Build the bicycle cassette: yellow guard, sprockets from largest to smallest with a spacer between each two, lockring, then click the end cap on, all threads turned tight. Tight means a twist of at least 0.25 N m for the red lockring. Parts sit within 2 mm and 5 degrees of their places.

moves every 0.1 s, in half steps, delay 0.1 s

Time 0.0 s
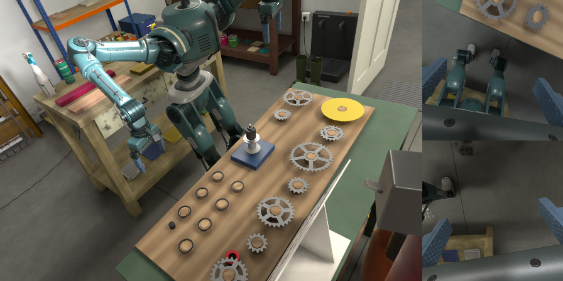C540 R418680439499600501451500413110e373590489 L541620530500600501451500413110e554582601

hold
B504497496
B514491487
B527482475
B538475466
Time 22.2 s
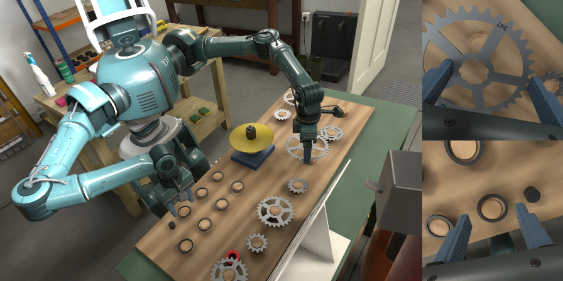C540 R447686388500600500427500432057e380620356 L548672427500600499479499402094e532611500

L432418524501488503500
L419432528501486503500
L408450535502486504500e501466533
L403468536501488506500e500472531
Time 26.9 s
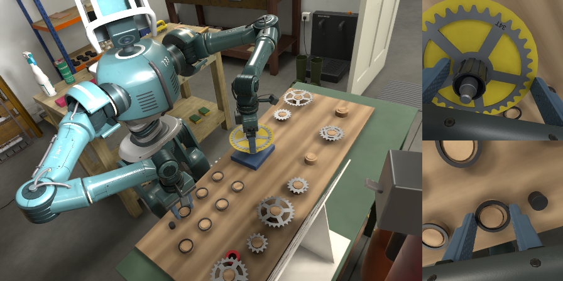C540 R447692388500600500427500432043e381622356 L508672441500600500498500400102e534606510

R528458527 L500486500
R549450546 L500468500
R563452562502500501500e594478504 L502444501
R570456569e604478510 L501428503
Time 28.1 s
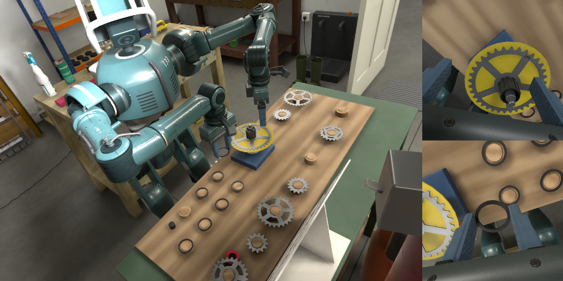C540 R487663426500600500427499432043e436609375 L523660461499600499493499400099e533605538

R574466571 L565532585503508499500
R572472570 L567532586501508498500e474522585
R561488558 L566532587500506500500e470520576
R543504541 L564530586500506500500e468522572
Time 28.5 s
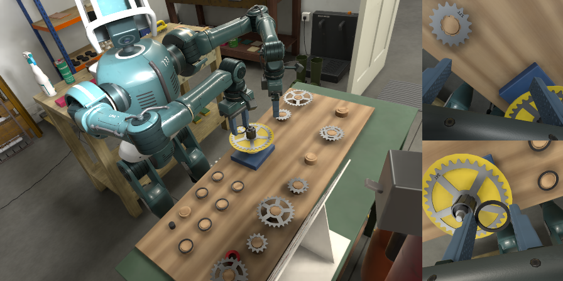C540 R503657442500600500427499432043e450606391 L537667480500600500487500401099e528610556

R525522520 L565532585501508498500e469518558
R511532509502500501500 L565530585501508498500e469520554
R503528502502500501500 L565530585501508498500e469520547
R500516500 L565532585503508499500e473512537
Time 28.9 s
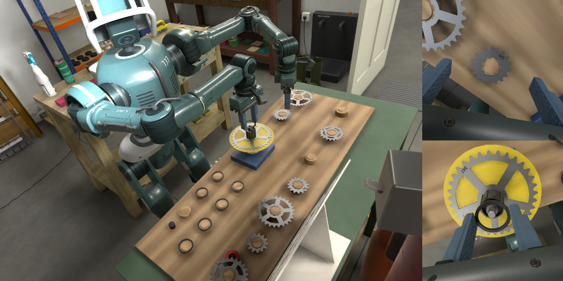C540 R508661446499600500427500432043e453609395 L551674498500600499482499402099e520615568

L561532577500506500500
L551532566500506500500
L533530546
L517524522
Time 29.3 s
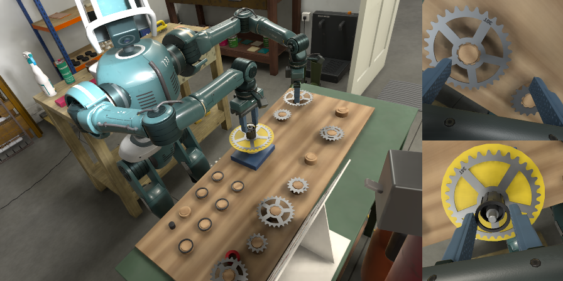C540 R508663446500600500427500432043e453609395 L563682515499600499477499403099e517617572

L505514508
L502504501
hold
hold
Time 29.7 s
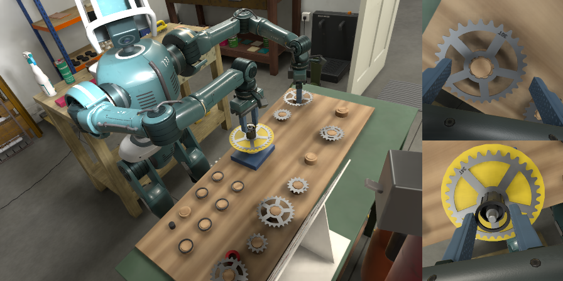C540 R508663446500600500427500432043e453609395 L564683516500600500477500403099e517617573

R501508498 L495512497
R502514497 L491524495500502500500
R502518497 L493530496
R501522498 L498526496
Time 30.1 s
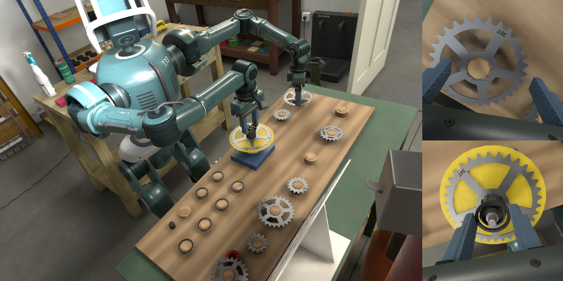C540 R508665445500600500427500432043e453610394 L563688515500600500476500403099e517617572

R500528500 L498516499
R500534500
R500528500
R500518500
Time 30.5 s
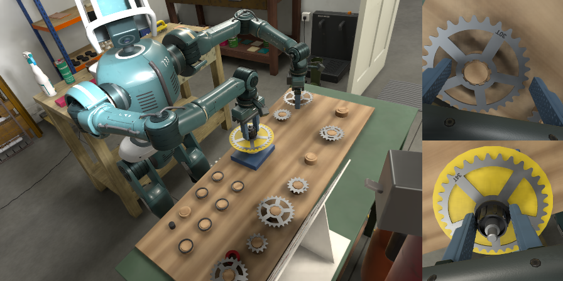C540 R508671445500600500427500432043e453614394 L562690515500600500476500403099e517618572

R500508500
hold
R500500500500500500510 L500500500500500500483
R500500500500500500508
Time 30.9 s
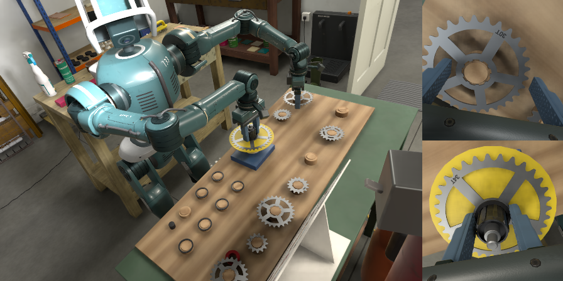C540 R508672445500600500427500432049e453614394 L562690515500600500476500403099e517618572

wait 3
L500500500500500500493
hold
hold
R500486500 L498486496
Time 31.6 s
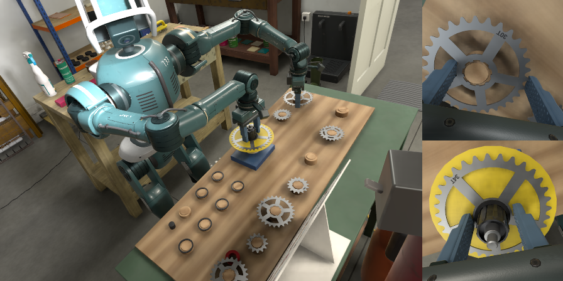C540 R508672445500600500427500432051e453614394 L562690515500600500476500403086e517618572

R500468500500500500506 L493470489
R500442500 L477454469500496500500
R498428499 L460446447500494500500
R491440492 L450446429500494500500
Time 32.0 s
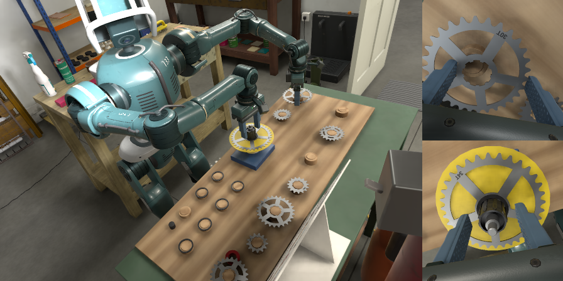C540 R508663445500600500427500432057e452609394 L559682510500600500478500402086e518616571

R480462483 L442450422500492500500
R460488466 L440452418500492500500e527478460
R441510450 L440452418500492500500
R430530438 L438452417500492500500
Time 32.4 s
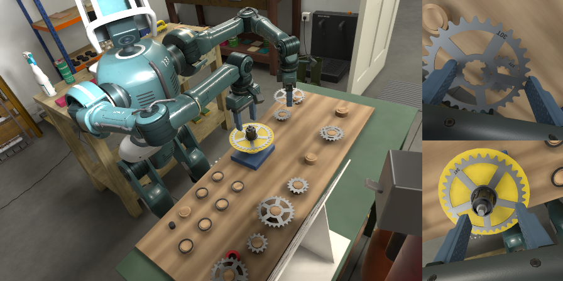C540 R502657440500600500427500432057e446607386 L547671493500600500483500401086e524612563

R426540433500500500500 L438454417499492502500
R423546434 L438456417499492502500
R425550435e424520437 L436458416499492502500e526466422
R427554436 L436464414499492502500e522464418
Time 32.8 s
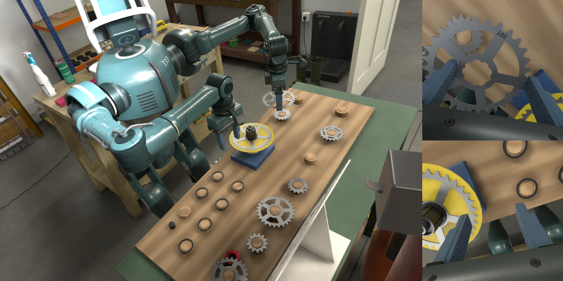C540 R485666426500600500427500432057e431612370 L534662476500600501489500401086e530606548

R425552435 L435472411498492503500e518468410
R425552435 L432482412500492504500
R428552437498500499500 L434488413500494504500
R441550447 L437494419500494504500
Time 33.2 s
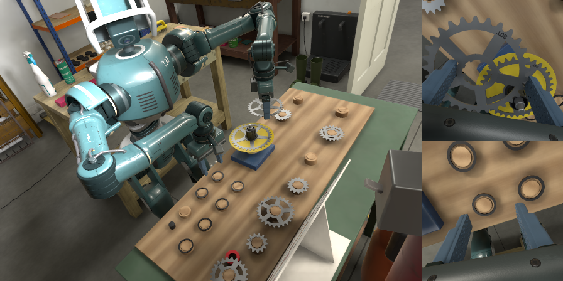C540 R469677412500600501427500432057e411617360 L519656456498600501495501400086e534601527

R456544461 L445498429499494506500
R476532478 L462510451499496509500
R491516492 L477524472499498509500
R500506500 L488534488499500509500e502512489
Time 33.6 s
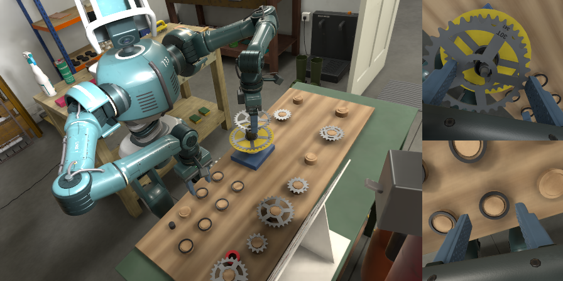C540 R461686405501600500427501432057e403621357 L509658443492600500499500400086e534601514

L495534497499500509500
R500500500 L500522500500500507500
L502508501
hold
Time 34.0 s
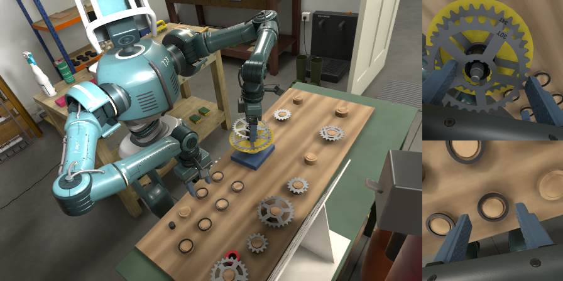C540 R461686405500600500427500432057e403621357 L508663442487599500499500400086e534604514

hold
R500512500 L500504500
R500526500 L499508502
R500530500 L496506502
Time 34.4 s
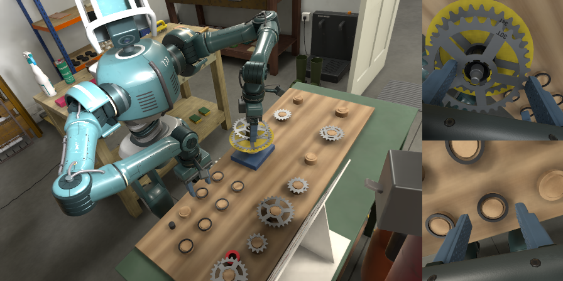C540 R461688405500600500427500432057e403622358 L508664442487599500499500400086e534604514

R500524500 L493502500499500497500
R500512500 L496502500500500493500
R500504500500500500482 L496502500500500488500
L497502501499500486500
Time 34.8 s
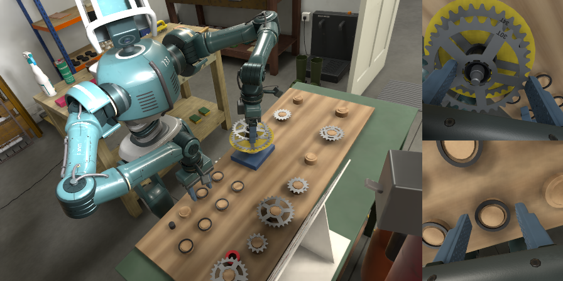C540 R461692405500600500427500432051e403624358 L508665442493600500499500400086e534603513

L498502499499500486500
hold
R500500500500500500493 L498500499499500497500
hold
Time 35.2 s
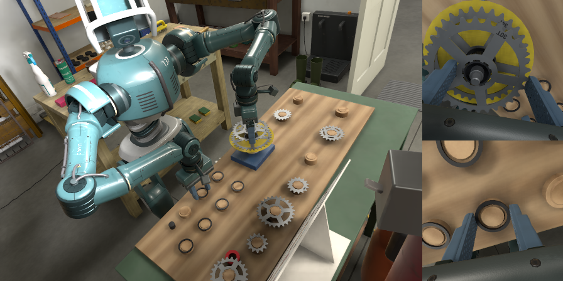C540 R461692405500600500427500432043e403624358 L508665442500600500499500400086e533602512

hold
L498510499
L500520500
L500530500
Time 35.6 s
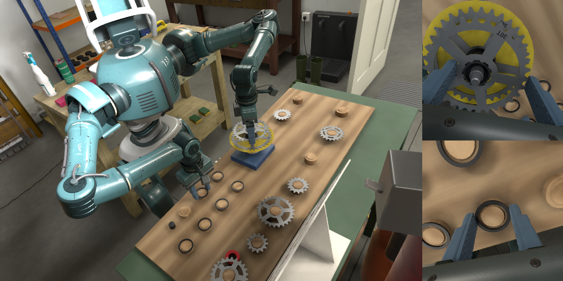C540 R461692405500600500427500432043e403624358 L508666442500600500499500400086e534603512

L500532500
L500522500
L500508500500500500510
L500500500500500500508
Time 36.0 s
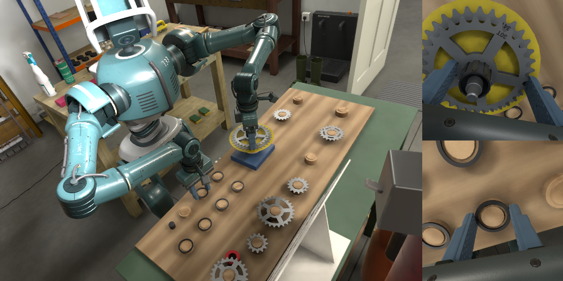C540 R461692405500600500427500432043e403624358 L508672442500600500499500400086e534605511

L500500500
hold
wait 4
L500498500
L500486500
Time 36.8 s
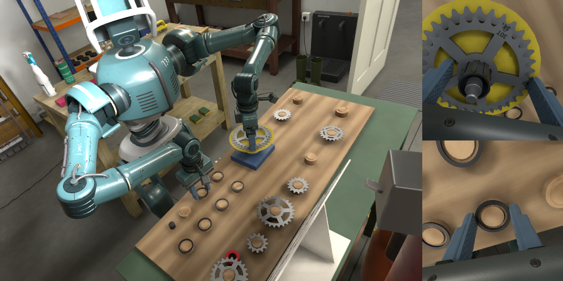C540 R461692405500600500427500432043e403624358 L508672442500600500499500400094e534605511

L500468500500500500504
L500444500
R500498500 L500428500
R502486501 L511440502500502500500
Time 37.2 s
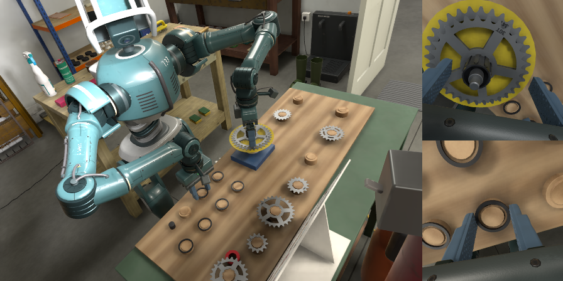C540 R461692405500600500427500432043e403624358 L508663442500600500499500400098e533601512

R507470507 L525464506502504501500
R528454524e537472509 L552488511502510501500e501496524
R548442541 L578508515500516500500
R563438555 L596522519501520498500
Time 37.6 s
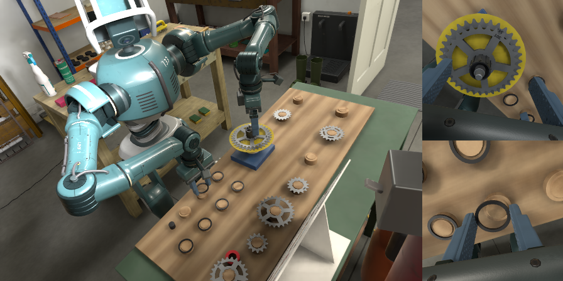C540 R465684408501600500427500432043e411619360 L516656444500600500493500400098e533600517

R568440561502500501500 L602532521501522498500
R570444562 L602536521500522500500
R572444563 L602540521500522500500
R573444564 L603540519501524498500
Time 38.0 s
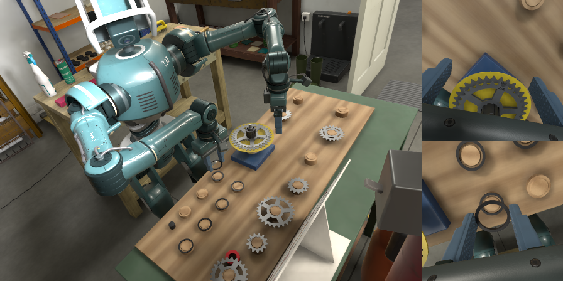C540 R480672421500600500427500432043e429613369 L538663448499600500477500403098e535606523

R573444564 L603540519499524497500
R573448564 L601540519499524497500
R575454565 L602540521501524498500
R571468560 L601540519500524500500e501518479
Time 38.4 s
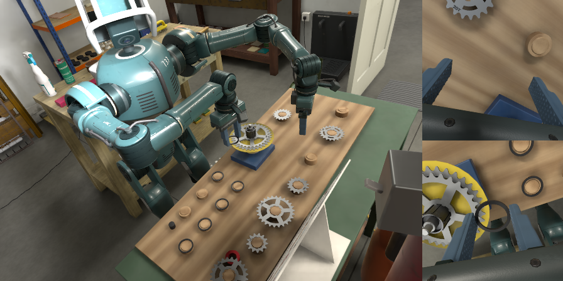C540 R496660435500600500427500432043e445607384 L560672453500600500460500408098e535612522

R559484553 L594540518500524500500
R542506535 L576540514501520498500
R523524519 L552536506499514497500
R510532506 L528524501
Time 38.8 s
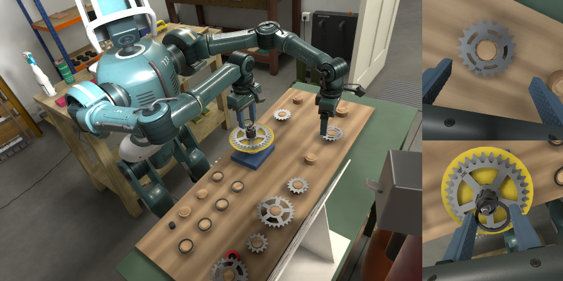C540 R507658445500600500427500432043e452607394 L579681457499600500447500415098e535616516

R502530501 L509512501
R500520500 L501502498500500500500
hold
R500500500 L498500499
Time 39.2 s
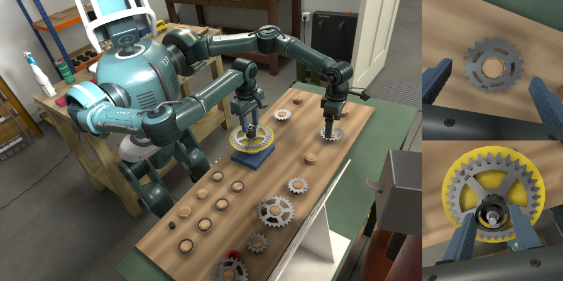C540 R508663446500600500427500432043e453610394 L581683457500600500445500416098e535617515

hold
R500500500
R500506500
R500514500
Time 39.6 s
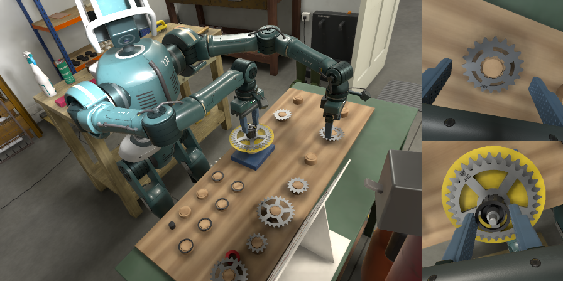C540 R508663446500600500427500432043e453610394 L581683457500600500445500416098e535617515

R500520500
R500524500
R500528500
R500528500
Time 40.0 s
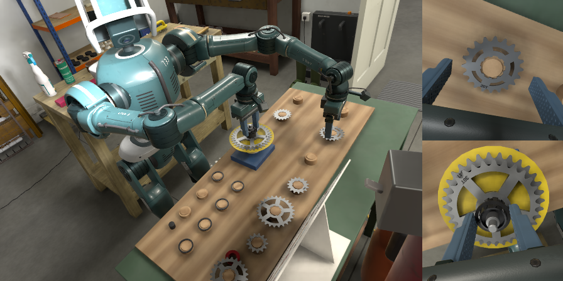C540 R508668446500600500427500432043e453612394 L581683457500600500445500416098e535617515

R500518500
R500506500500500500510
R500500500500500500508
R500500500
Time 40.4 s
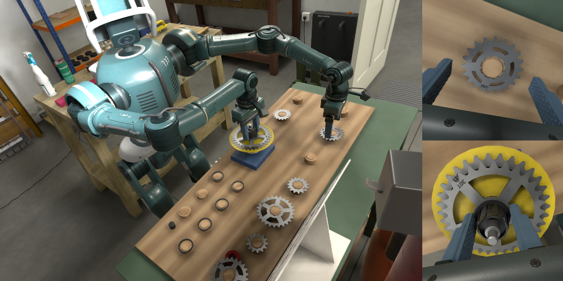C540 R508671446500600500427500432052e453614394 L581683457500600500445500416098e535617515

hold
R500498500
R500486500
R500468500500500500537
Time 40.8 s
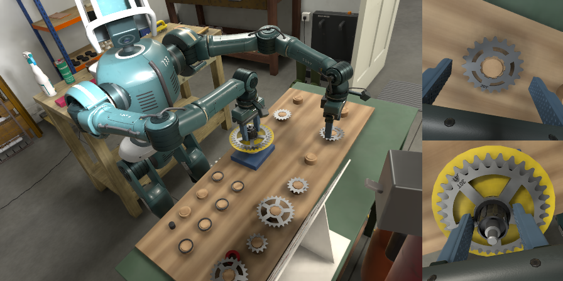C540 R508670446500600500427500432051e453613394 L581683457500600500445500416098e535617515

R500446500
R499434497
R499444486
R503466469499502502500
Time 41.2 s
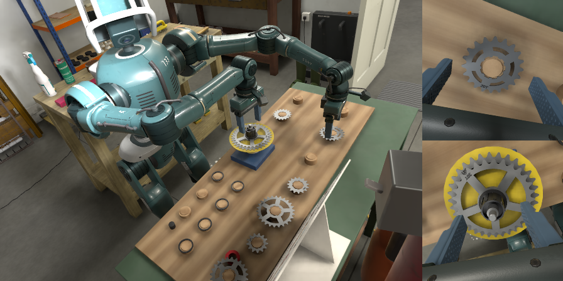C540 R508658444500600500427500432078e452607394 L581683457500600500445500416098e535617515

R505492442500504500500
R508512418500506500500
R508528402500508500500
R509536398500508500500
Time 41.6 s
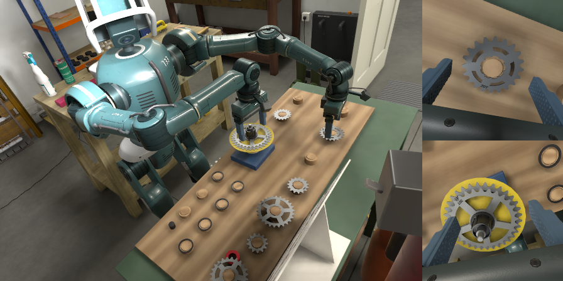C540 R510660425500600500423500436088e447608386 L581683457500600500445500416098e535617515

R510540396500508500500
R509542398500508500500
R509544398500508500500
R509544398500508500500
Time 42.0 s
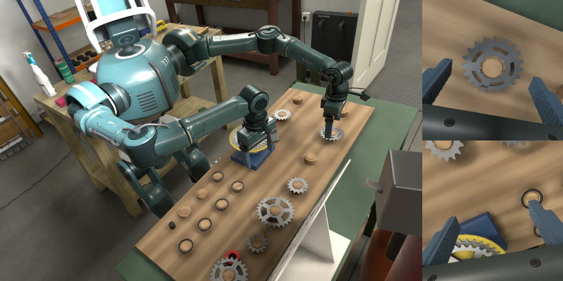C540 R512670403500600501420500440088e441614379 L581683457500600500445500416098e535617515

R507544396498508499500
R509542398498508499500
R508542406500508500500
R507544420500508500500
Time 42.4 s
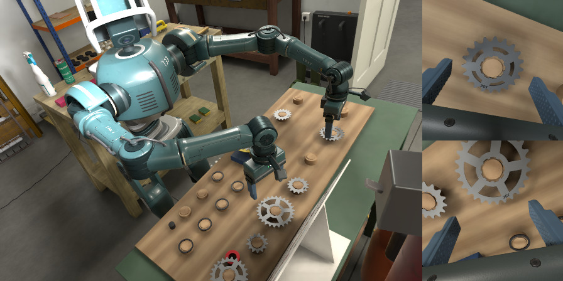C540 R513678384500600501417500445088e439619376 L581683457500600500445500416098e535617515

R505536447
R501526475
R502512492
hold
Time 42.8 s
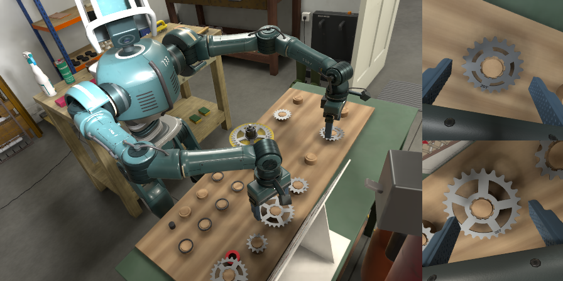C540 R514684377500600501416500446088e439622377 L581683457500600500445500416098e535617515

hold
R499500502
hold
R500502500
R500514500
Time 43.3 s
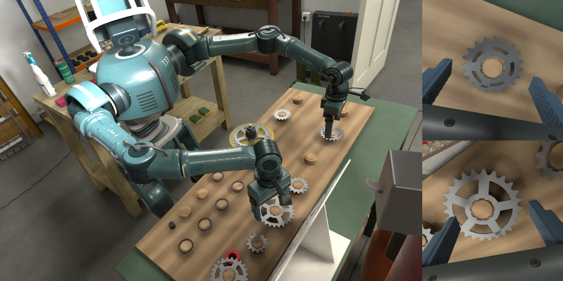C540 R514684377500600500416500446088e439622377 L581683457500600500445500416098e535617515

R500526500
R500528500
R500524500500502500500
R500514500
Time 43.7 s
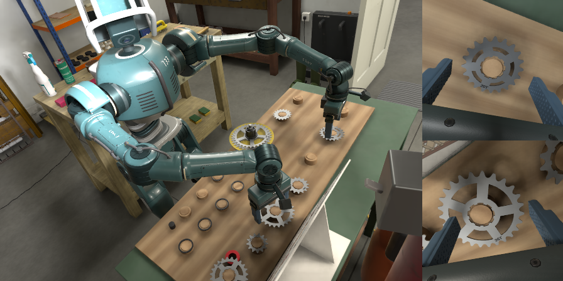C540 R514689377500600500416500446088e439624377 L581683457500600500445500416098e535617515

R500506500
hold
R500500500500500500487
hold
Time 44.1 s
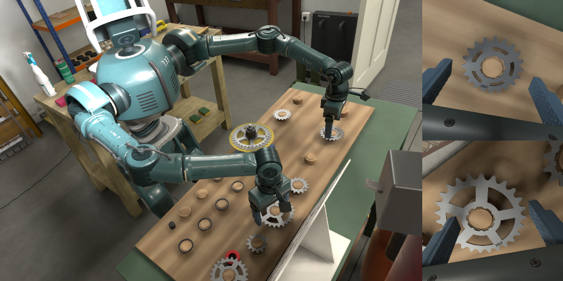C540 R514690377500600500415500447086e439625377 L581683457500600500445500416098e535617515

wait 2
R500500500500500500493
hold
R499492502
R500478504
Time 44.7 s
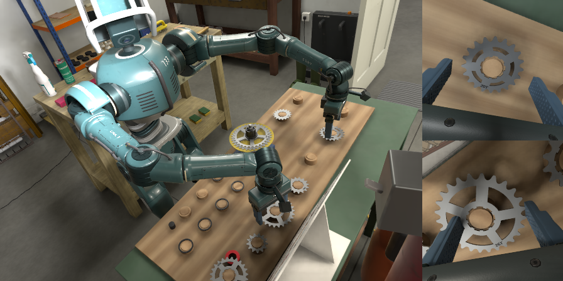C540 R514690377500600500415500447078e439625377 L581683457500600500445500416098e535617515

R497458520
R494440544
R491430565500498500500
R490428578
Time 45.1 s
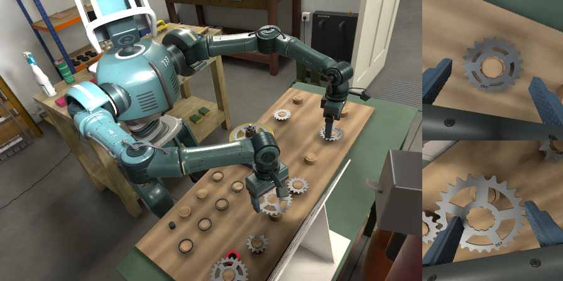C540 R513678385500600500416500446078e438619376 L581683457500600500445500416098e535617515

R489430587
R490432590
R489438594
R488448596502500501500
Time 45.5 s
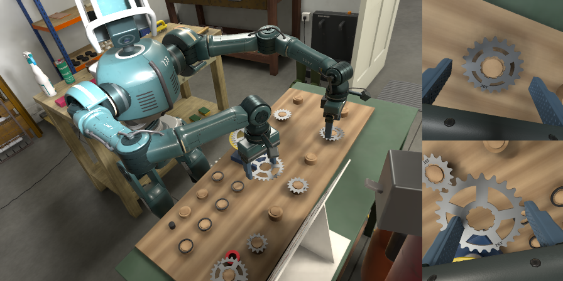C540 R510663404500600500416500446078e440611378 L581683457500600500445500416098e535617515

R487460602503498502500
R486470607503498502500e527476533
R485482608503500502500
R487490605505500503500
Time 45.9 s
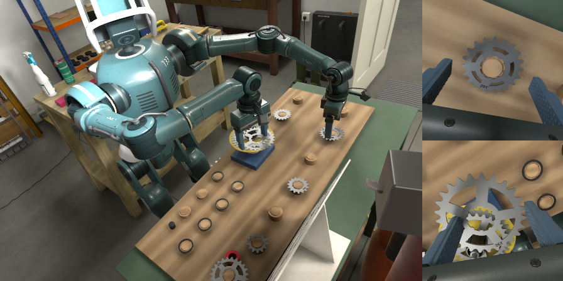C540 R507657427499600502416500446078e445606385 L581683457500600500445500416098e535617515

R490500590505500503500
R493508566507500504500
R494520541509500505500
R496532518509500505500
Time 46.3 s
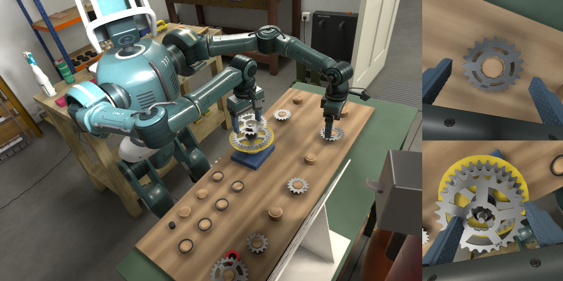C540 R505658442496600506416500446078e450608391 L581683457500600500445500416098e535617515

R499534506509500505500
R500522500
R500510500
hold
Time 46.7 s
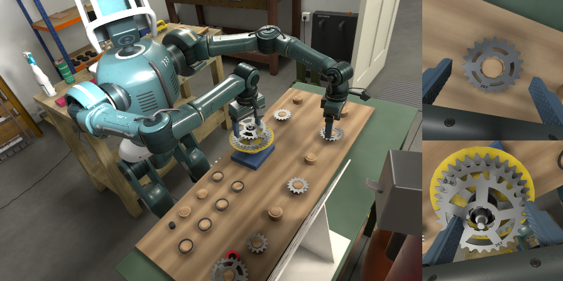C540 R505663443493599510416500446078e450612390 L581683457500600500445500416098e535617515

hold
hold
R500504500
R500508500
R498506503502498501500
